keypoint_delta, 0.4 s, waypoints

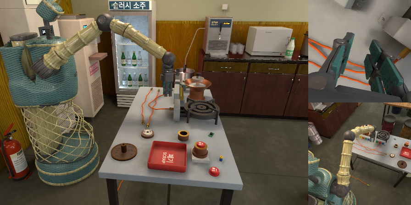R 91 537 1297, 0 100 0, 15 0 -99, 31. Camera 1448, 0 43 90, 100 0 0

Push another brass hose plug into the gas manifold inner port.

R518501664475499496523500506
